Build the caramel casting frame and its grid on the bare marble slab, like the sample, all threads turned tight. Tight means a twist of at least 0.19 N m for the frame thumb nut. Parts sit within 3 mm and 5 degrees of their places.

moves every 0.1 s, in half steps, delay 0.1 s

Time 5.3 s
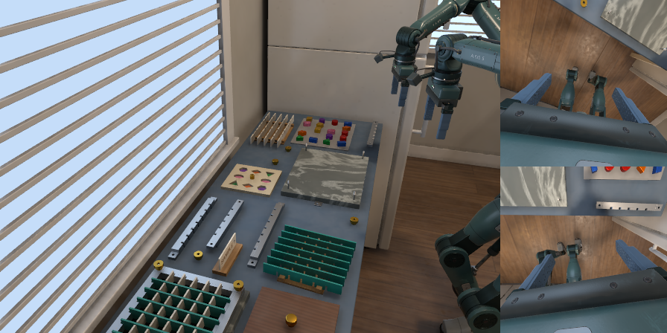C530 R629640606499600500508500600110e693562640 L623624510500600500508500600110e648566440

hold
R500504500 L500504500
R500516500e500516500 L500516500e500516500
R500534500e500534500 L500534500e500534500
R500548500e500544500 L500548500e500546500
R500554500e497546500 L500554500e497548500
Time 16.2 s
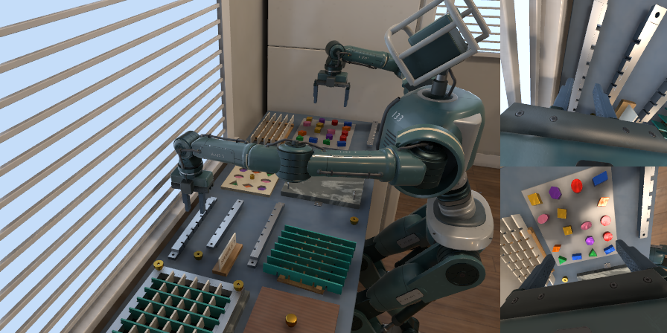C530 R579662652499600501594501466110e652626655 L458686501501600500595499470036e525624469

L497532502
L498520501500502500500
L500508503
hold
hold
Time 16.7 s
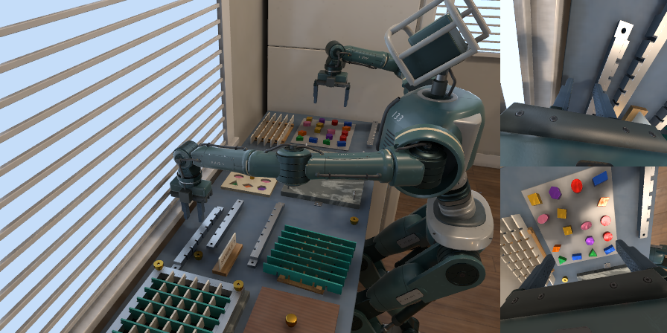C530 R579662652499600501594501466110e652626655 L457692502501600499595499468036e525629472

hold
L504500488
L509500474500502500500
L516498454500504500500
L521498443500504500500e511482419
L517498448501504502500e510482431
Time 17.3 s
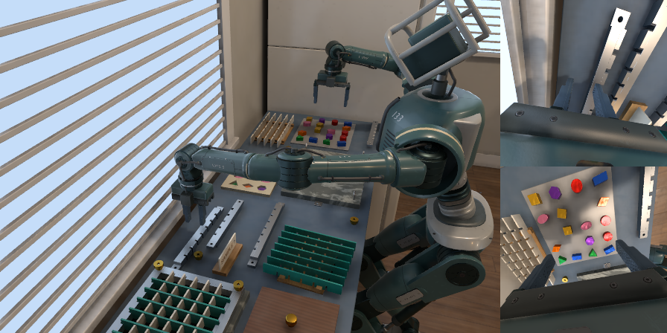C530 R579662652499600501594501466110e652626655 L459692496501600499594499466036e525628464

L513500466500504500500
L506500484
hold
hold
hold
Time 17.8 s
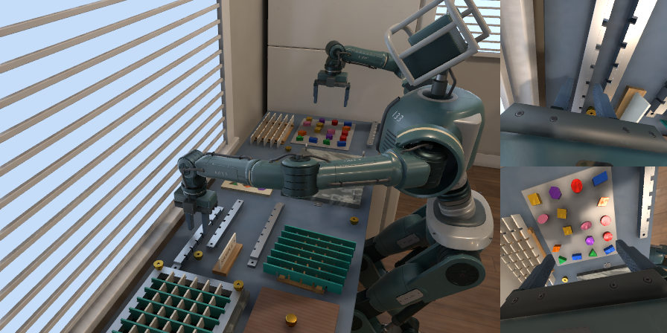C530 R579662652499600501594501466110e652626655 L462692488500600499593499464036e527625453

L500514503
L501528502
L501534502
L500530500
L500520500
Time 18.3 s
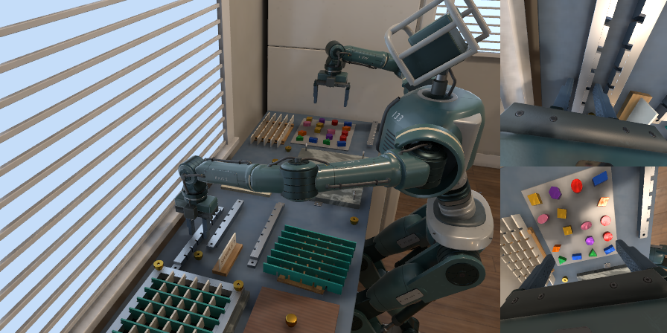C530 R579662652499600501594501466110e652626655 L462698489501600499593499464036e527628454

hold
hold
L500500500500500500473
hold
hold
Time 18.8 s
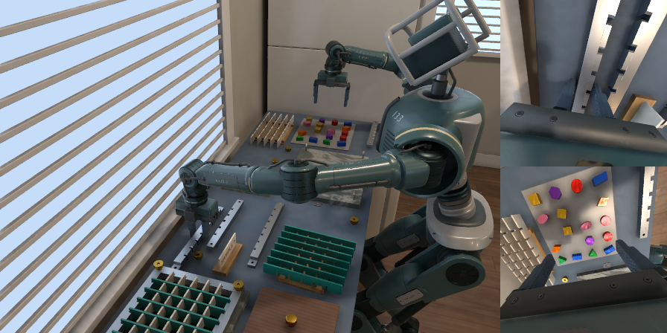C530 R579662652499600501594501466110e652626655 L462699488500600499593499464025e527629454

hold
hold
hold
L500478500
L500454500
L501424502
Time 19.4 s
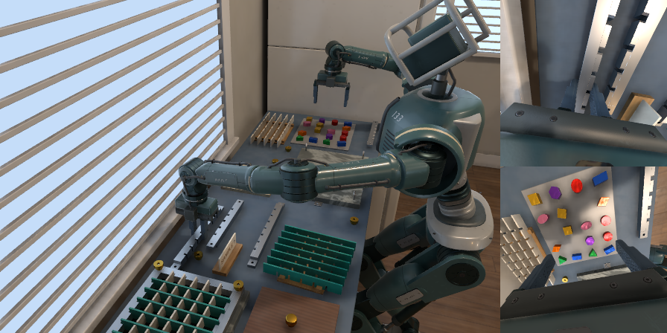C530 R579662652499600501594501466110e652626655 L462697488501600499593499464022e527629454

L507412510e505452494
L521432527
L540466546500498500500
L560488568
L576496586499498498500
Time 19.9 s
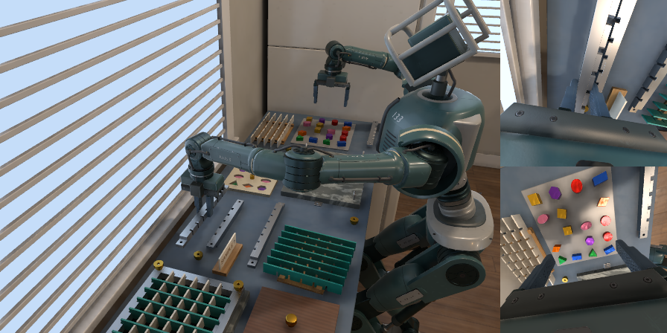C530 R579662652499600501594501466110e652627655 L468682495500600499594500465022e528620452

L584498595e498486514
L585498596500498497500e496484525
L585498596e494488533
L584498598e494488543
L584496598
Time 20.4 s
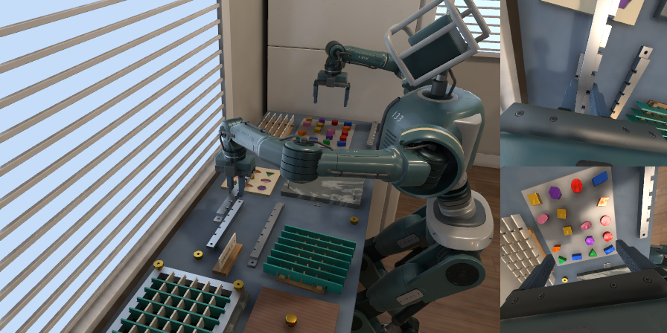C530 R579662652499600501594501466110e652627655 L491682521501600499594498467022e527617456

L584498595499498498500
L585498596
L585498596500498497500e500492573
L585498596e505488580
L584498595500498497500
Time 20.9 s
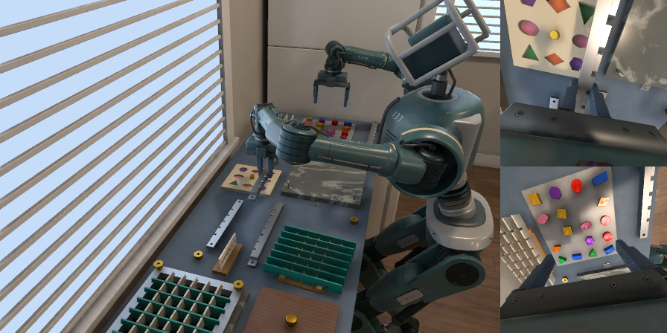C530 R579662652499600501594501466110e652627655 L513682546502600498595497468022e527614473

L584498595
L583500593
L578502589500498500500e526498589
L570506578
L550510557
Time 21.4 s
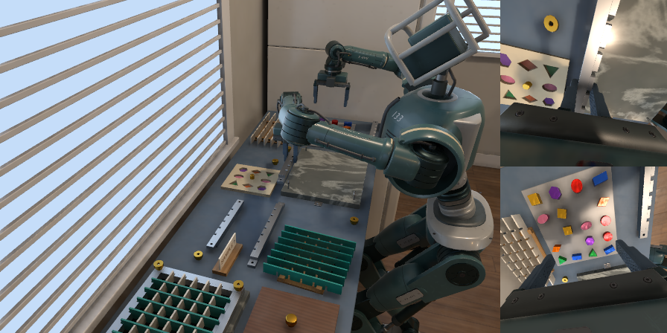C530 R579662652499600501594501466110e652626655 L535682571503600498595496470022e531614496

L530510535502500499500
L513506515
hold
L500498500
hold
hold
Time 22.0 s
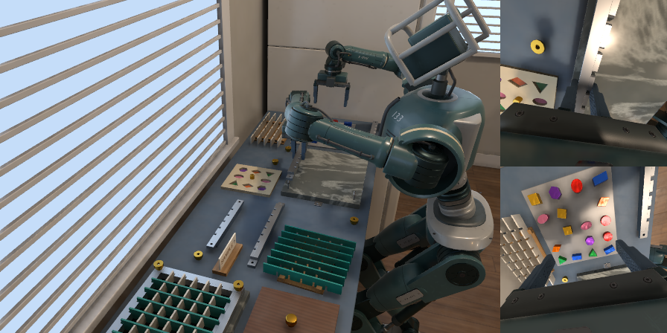C530 R579662652499600501594501466110e652626655 L541684578504600498595496470022e535616505

L497502500500502500500
L497504500500504500500
L498506501
L500508500
L502510499
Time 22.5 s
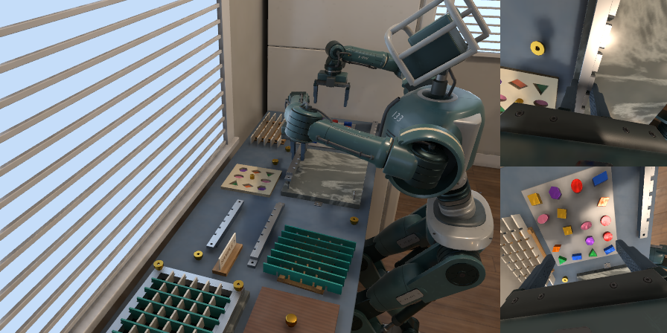C530 R579662652499600501594501466110e652626655 L541686578504600498595496468022e535617505

L502510499
hold
hold
hold
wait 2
L498502501
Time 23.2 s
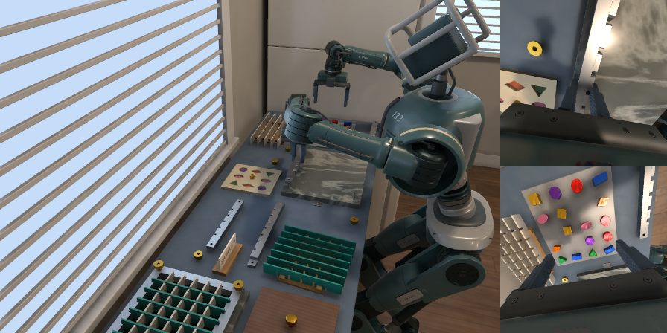C530 R579662652499600501594501466110e652626655 L541687578504600498595496468022e534618505

L498506501
L498510501
L498510501
L498510501
L497510500500500503500
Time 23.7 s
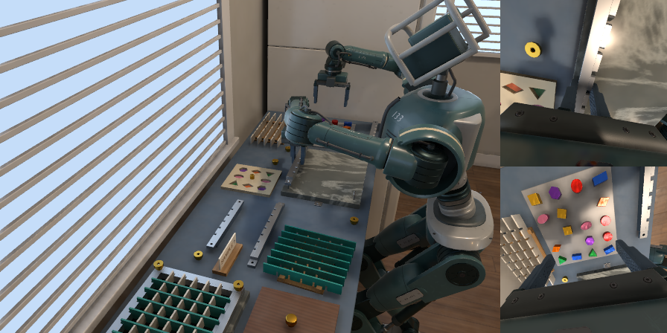C530 R579662652499600501594501466110e652626655 L541690578504600498595496468022e534619505

L497510500501500504500
L497512500501500504500
L497512500501500504500
L498512501501500504500
L498512501
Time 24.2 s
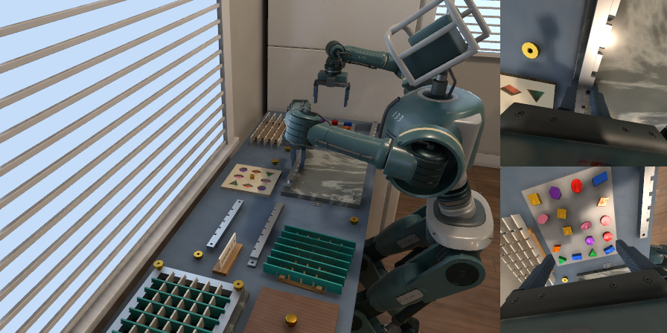C530 R579662652499600501594501466110e652626655 L541692578501600499595499468022e534620506

L497510500e501498502
L497506500
hold
hold
L500498500500500500500
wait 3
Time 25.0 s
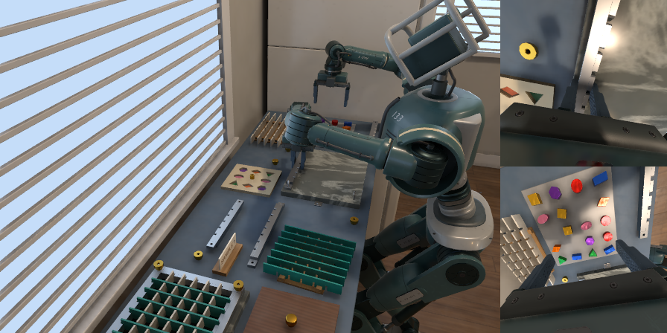C530 R579662652499600501594501466110e652627655 L541694578500600499595499468022e534620506

L500500500500500500510
hold
hold
hold
L500500500
L500484500
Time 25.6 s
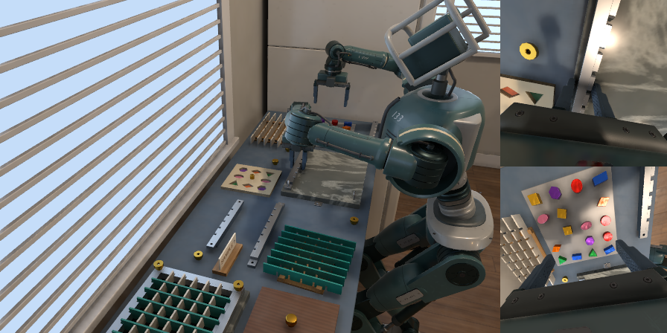C530 R579662652499600501594501466110e652626655 L541694578500600499595499468032e534620506

L499462498
L490446490
L478442479
L456460455e484474453
L434484434e477484433
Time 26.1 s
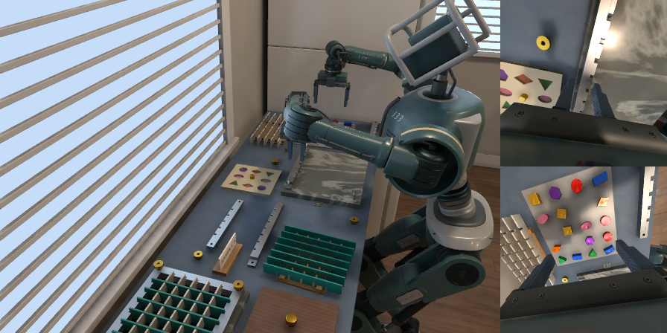C530 R579662652499600501594501466110e652626655 L538683575500600499595499468032e534615502

L421498419
R500500500 L416500415
L414500414
L413500412498502501504e489502425
L413502412e495496430
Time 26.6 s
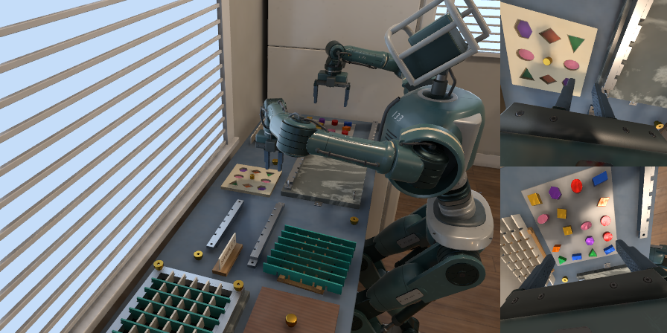C530 R579662652499600501594501466110e652626655 L516682553501600499595499468032e527615482

L413500412
L413500412
L413500412
L417502414
L422504421e503506466
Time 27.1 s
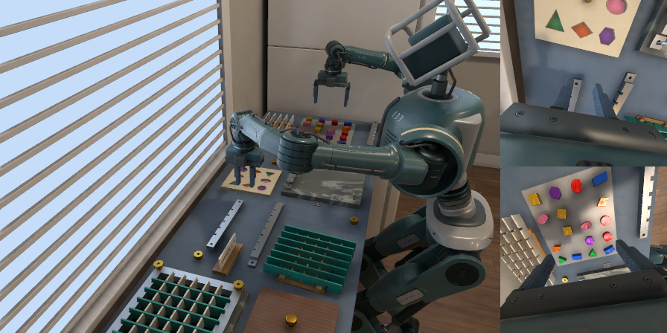C530 R579662652499600501594501466110e652626655 L492682529501600499594499467036e526616465

L440504439
L460500460
L482500481
hold
L500500500
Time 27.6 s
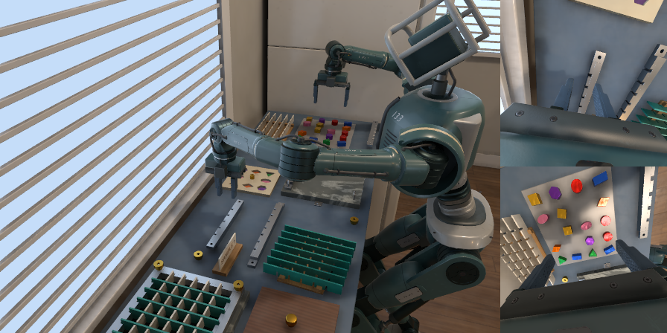C530 R579662652499600501594501466110e652626655 L481683517501600499594499467036e527618460

hold
hold
B493501500
B480503500
B465505500
B453507500
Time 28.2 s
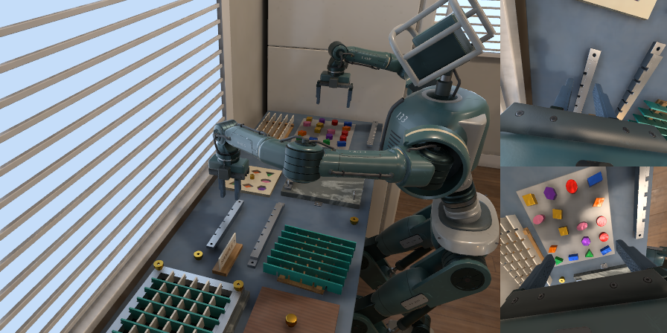C530 R584662649499600501594501466110e655626653 L485683515501600499594499467036e530618458

B446508499
B445508499
B450507500
B461505500
B477503500
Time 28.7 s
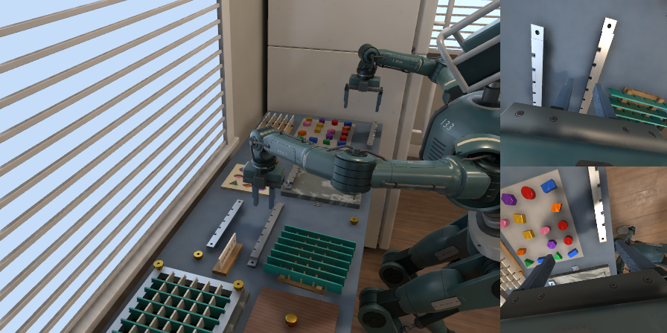C530 R609662637499600501594501465110e680626641 L511682503500600499594500467036e554618446

B492501500
hold
hold
hold
hold
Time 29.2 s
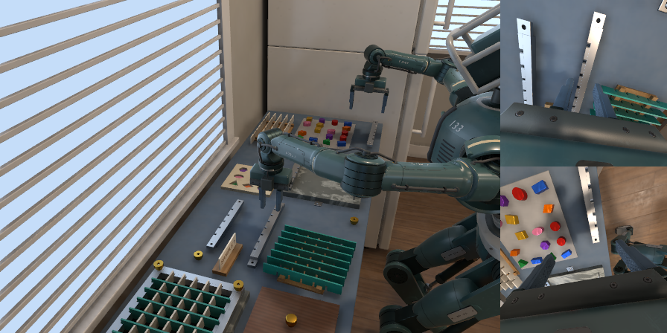C530 R612662635499600501594501465110e685626638 L514683501500600499594499467036e559618443

hold
L496512488
L494526475
L491544463
L489554461
L493554473
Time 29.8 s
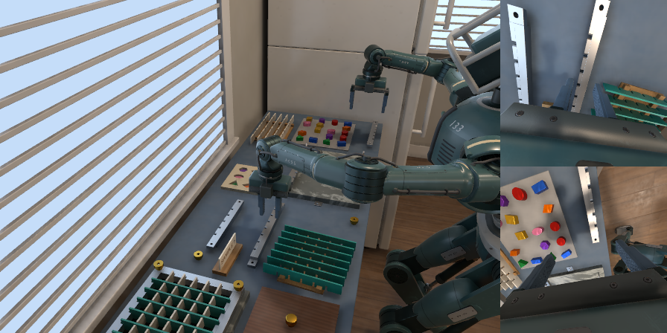C530 R612662635499600501594501465110e685626638 L513688496500600499594499467036e559621440

L497546490
L499534498
L500522500
L500512500
hold
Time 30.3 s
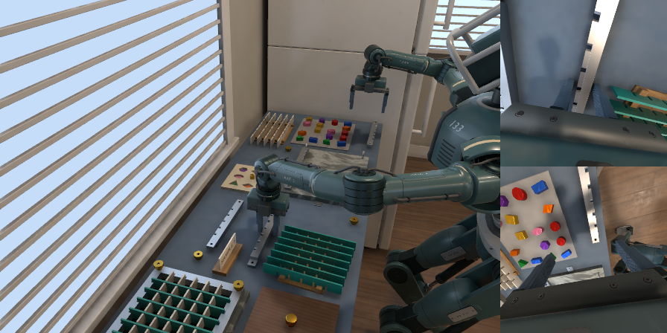C530 R612662635499600501594501465110e685626638 L512699493500600499594499467036e559626439

hold
L500500500500500500474
hold
hold
hold
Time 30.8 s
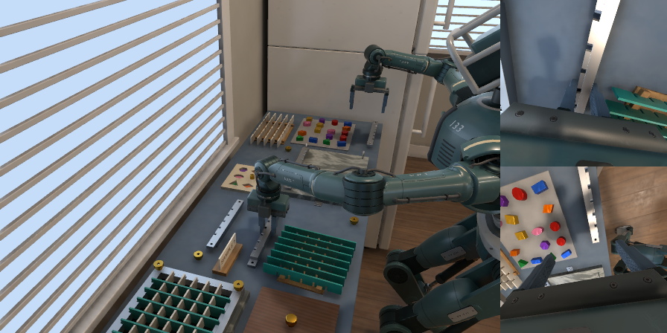C530 R612662635499600501594501465110e685626638 L512699493500600499594499467022e559626439

hold
hold
L500478500e504484495
L500454500e504470495
L502424503
L509412506
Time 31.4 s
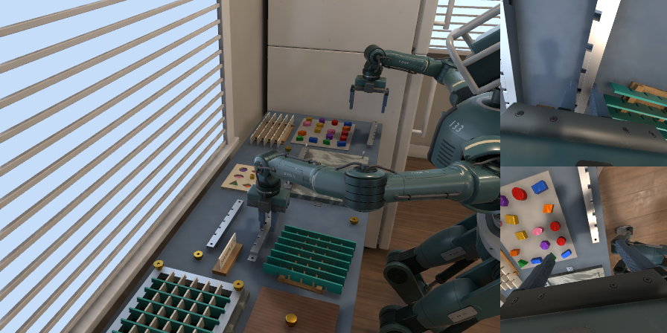C530 R612662635499600501594501465110e685626638 L512693493500600499594499467022e560624438

L525432522
L545466539501500502500
L570490561e500486510
L585494575e499482520
L594498581500500500500e498482531
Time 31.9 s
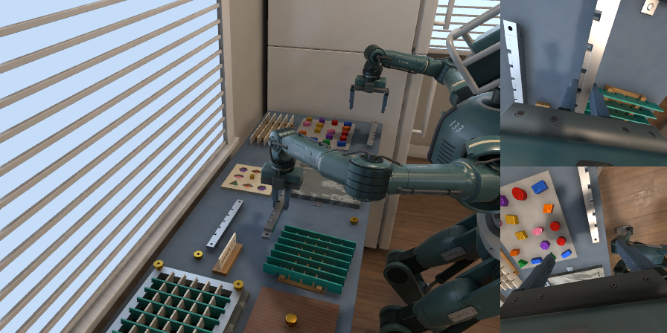C530 R612662635499600501594501465110e685626638 L523682503499600499595500467022e560617438

L598498583501498502500e496486540
L598498583e496488550
L598498583e497490558
L596498584e500488569
L598498583
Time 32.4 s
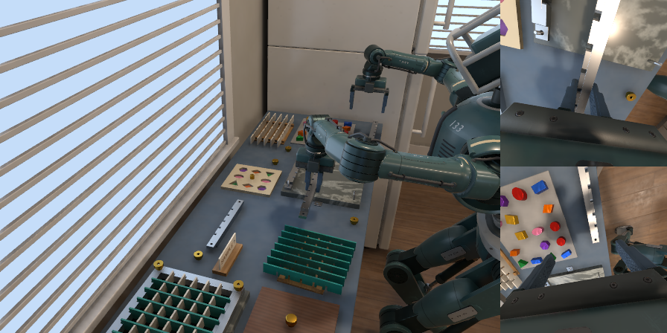C530 R612662635499600501594501465110e685626638 L550682525498600499595502468022e560613450

L597498581501498502500
L597498581
L598498583e519492589
L595500582503500500500e526492592
L589502577e530498587
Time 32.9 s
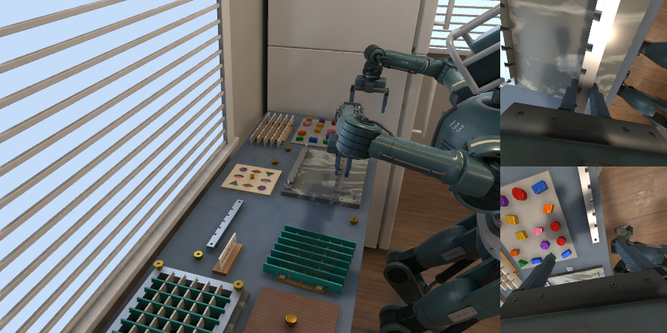C530 R612662635499600501594501465110e685626638 L576682547497600500595503469022e562611472

L580504568e532502580
L559510549500500500500
L535512529
L514508512
hold
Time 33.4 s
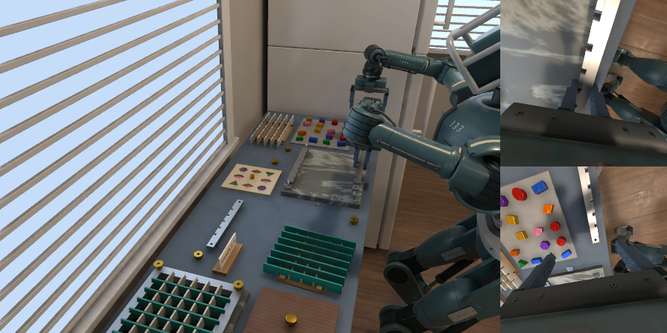C530 R612662635499600501594501465110e685627638 L592684560496600500595504470022e570612491

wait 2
L500498500
hold
L500502500
L500504500500502503500
L500506500
L501508502500502500500
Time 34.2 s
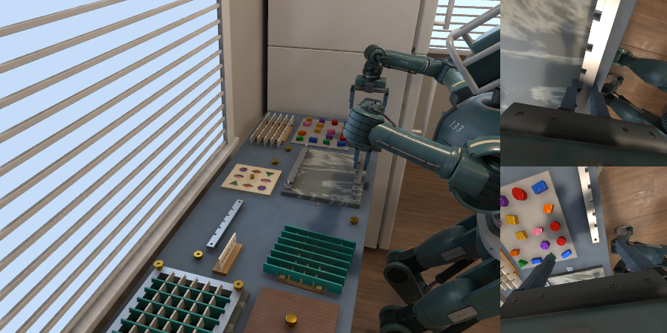C530 R612662635499600501594501465110e685627638 L592685560495600500595505469022e570612491

L500510500
L500508500
L500504500
hold
hold
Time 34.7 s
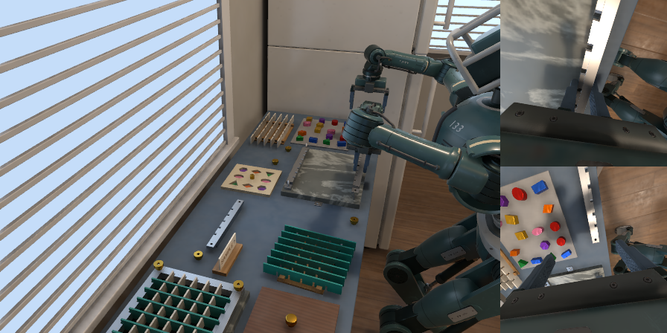C530 R612662635499600501594501465110e685627638 L592688560496600500595504468022e570614492

hold
L500500500
L502504499
L502508499
L502508499
L502508499
L502510499499500498500
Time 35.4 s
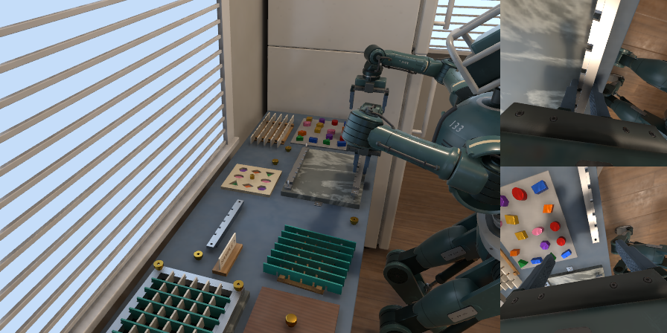C530 R612662635499600501594501465110e685627638 L592689560495600501595504468022e570615492

L502512499498500497500
L503512500499500496500
L503510500499500496500
L502510499499500496500
L502510499
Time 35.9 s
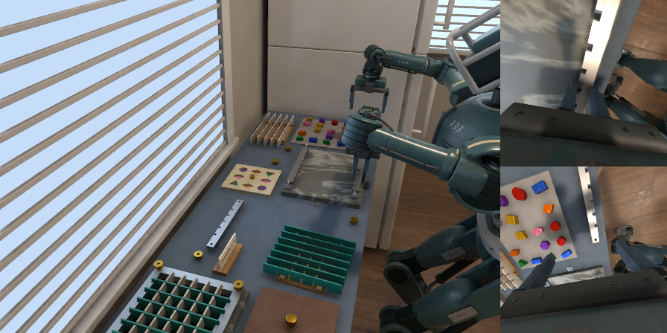C530 R612662635499600501594501465110e685627638 L592692561498600500595502468022e569617492

L502510499499500498500
L503508500
hold
hold
L500498500
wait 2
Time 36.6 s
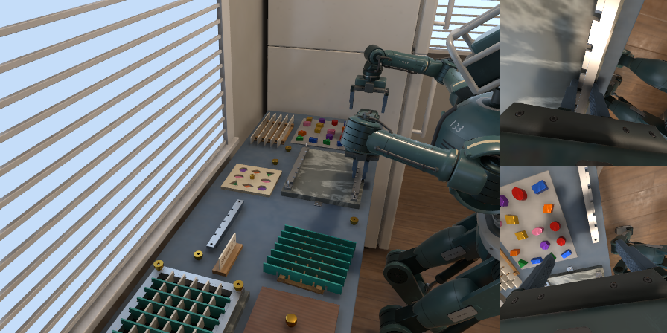C530 R612662635499600501594501465110e685627638 L592694560499600499595500468022e569619493

hold
L500500500500500500510
hold
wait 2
R502504503500500500460 L500490500
R511516512500500500460 L500468500
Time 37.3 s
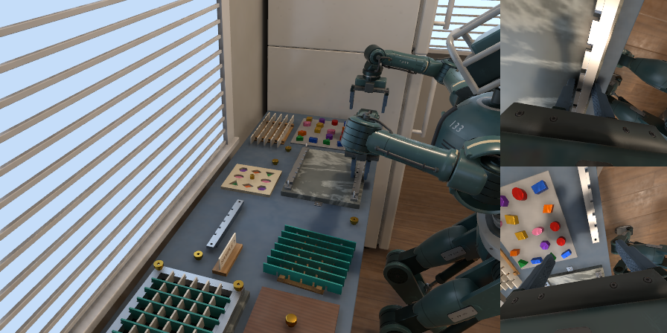C530 R612662635499600501594501465110e685627638 L592694560499600499595500468032e569619493

R521534527500500500460 L494450495
R537558545500500500460 L478444486
R549574556500500500460 L453454472
R548580554500500500460 L423476454e474488440
R538576544500500500464 L400492438e471494425
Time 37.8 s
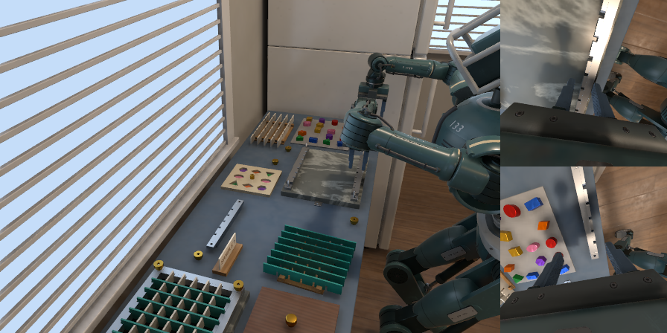C530 R620674644499600501594501465072e694628636 L587683558499600499595500468032e567614487

R523566525 L391500433500502500500e472502419
R510552510 L388500432500502500504e477506423
R502534503 L387502430e483506431
R501518502 L387502430
R500508500 L388500432
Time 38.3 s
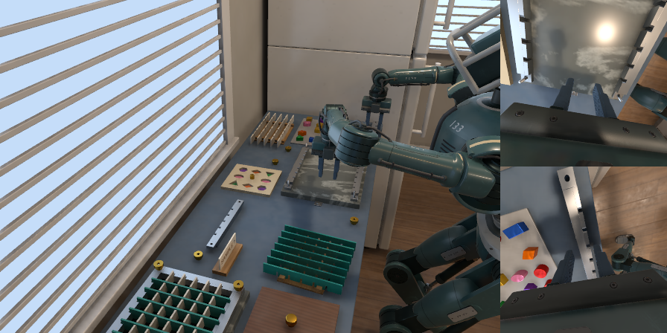C530 R625690650499600501594501465036e699629635 L558682540500600499595500467036e561614467

L388500432500502500500
L388500432
L388500432e498510472
L390500431e498506484
L391500433
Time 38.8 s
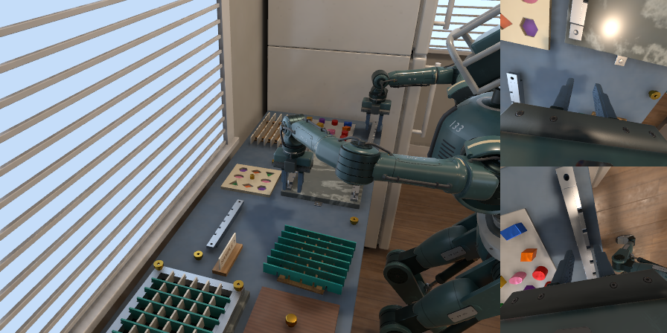C530 R625691650499600501594501465036e699629635 L528682522500600500594499467036e559618454

L393502436498502501500
L406504444
L434504459
L461500476
L483500493
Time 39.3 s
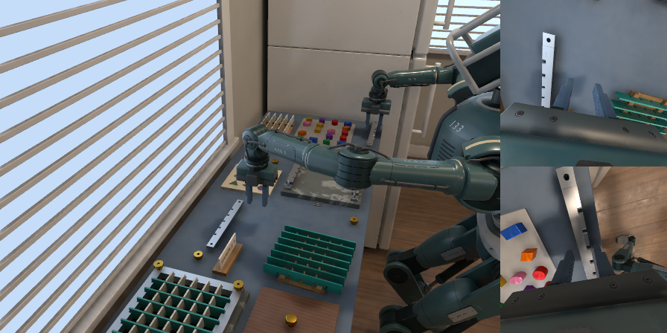C530 R625691650499600501594501465036e699629635 L503683506501600499594499466036e558622457

hold
hold
hold
R503514500
R506528501
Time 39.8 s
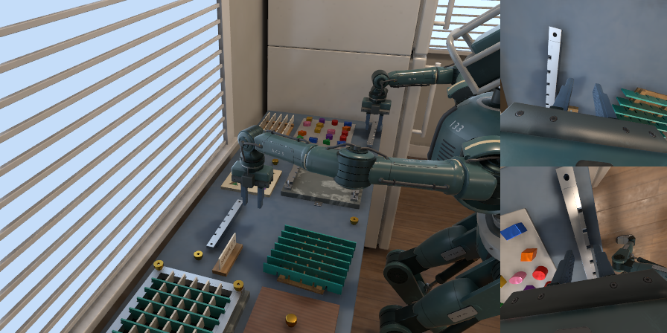C530 R625691650499600501594501465036e699629635 L500683505500600499594500466036e558623458

R506534501498502501500
R503530500
R500520500500500500500
hold
R500500500
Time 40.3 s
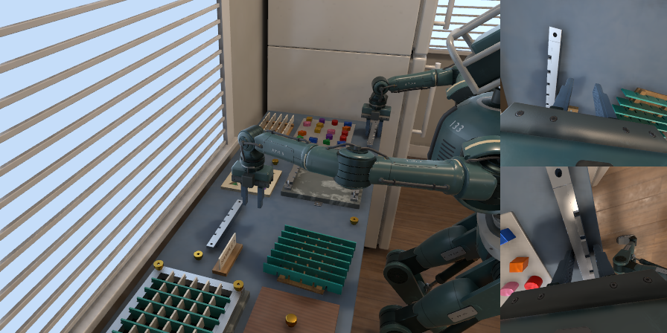C530 R626698651499600500594501465036e699629635 L500683505500600499594500466036e558623458

R500498500500500500474
hold
R500500500
hold
hold
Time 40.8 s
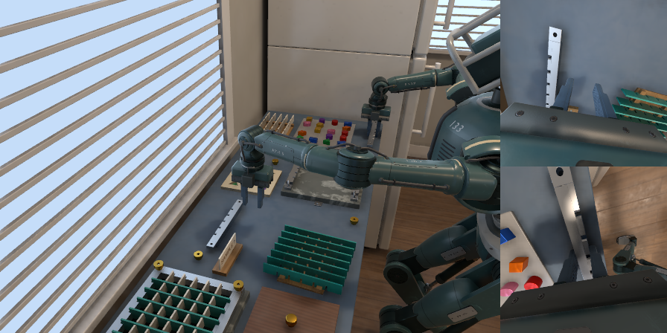C530 R626698651499600500594501465022e699629635 L500683505500600499594500466036e558623458

hold
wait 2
R500480500
R500458500
R496432498500502500500
R490420493500508500500
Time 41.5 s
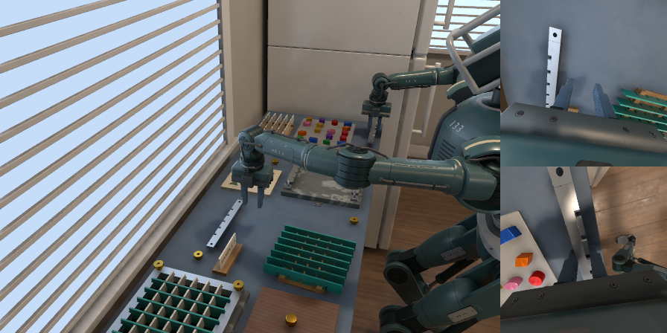C530 R626692651499600500594501465022e699628635 L500683505500600499594500466036e558623458

R475440478500520500500
R460470460498536501500
R441490441497552500500
R428496429497564500500
R420500422500570500500
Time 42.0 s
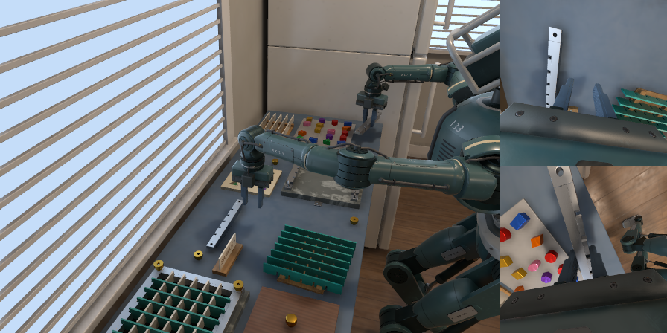C530 R616682641499600499578500437022e693629637 L500683505500600499594500466036e558623458

R419500420500572500500e418500512 Le502500499
R420498422497574500500
R420496422497574500500
R421500419497574500500
R422500421498572501500
